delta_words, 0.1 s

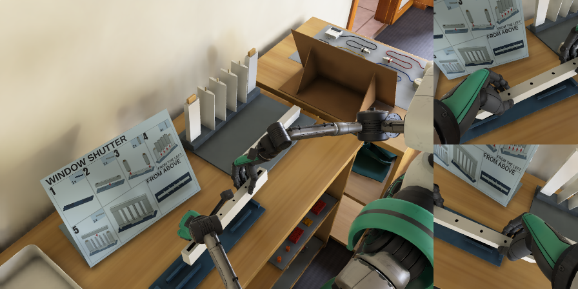R 79 1085 847, -1 92 -40, -77 25 59, 22, tips 14 24 125, 21 61 125, 4 62 125, -13 62 122, -28 61 110. L -36 1079 690, 33 92 19, 76 -13 -64, 22, tips 16 -28 125, 22 -65 125, 4 -64 125, -13 -63 121, -28 -63 109. Base. Camera 1174, 0 72 69, 100 0 0

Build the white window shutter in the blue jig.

R left 15 down 11 near 44 tipright 1 close 15t506538485i499483494m501490496r501495498l500496499 L left 13 down 9 near 45 tipright 1 close 15t503463484i499519493m500509497r501506498l500501500
